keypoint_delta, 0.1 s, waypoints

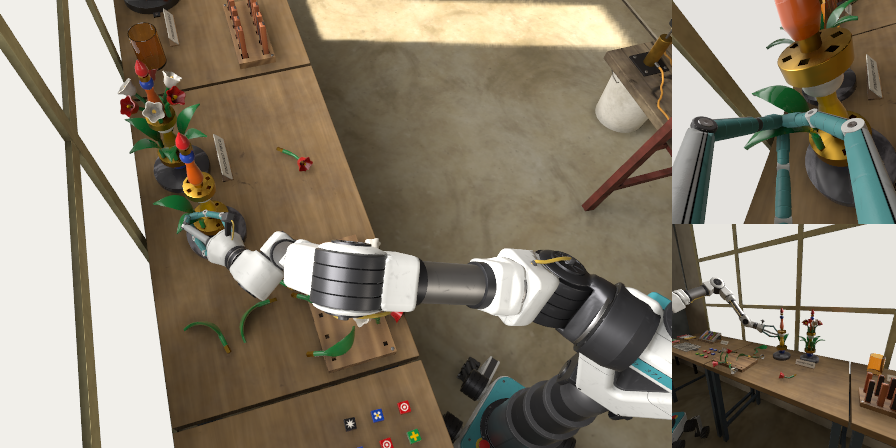R -334 1101 632, -64 37 67, 62 77 17, 3, tips 0 -7 197, 4 0 197, -12 6 199. Base. Camera 1289, 1 87 49, 100 -1 0

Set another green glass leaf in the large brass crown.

R490501495507494513516505512t500511496i485493493m520487491 B500500500
